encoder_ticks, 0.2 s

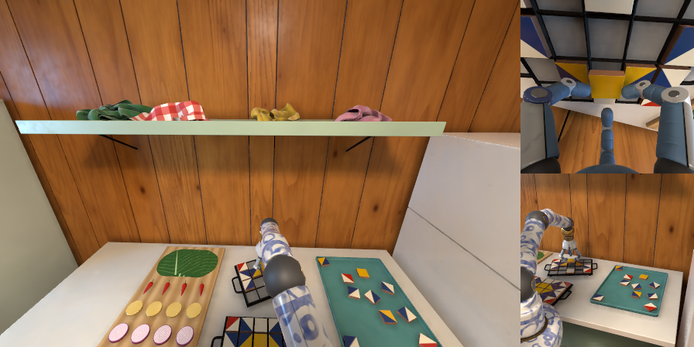R joints -23 62 -24 54 28 54 -86, 722 164 56, 23 9 -97, 5 99 11, 41, tips 0 -34 134, 26 16 134, -18 10 130. Torso joints 504. Base. Camera 33 154 768, 93 3 -35, 4 -100 0
1782,2756,1778,2661,2372,2667,1066,41,0,-34,134,26,16,134,-18,10,130,504,0,0,2048

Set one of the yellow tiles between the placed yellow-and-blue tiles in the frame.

1788,2764,1787,2675,2378,2639,1060,25,0,-27,131,21,8,130,-18,10,130,504,0,0,2048
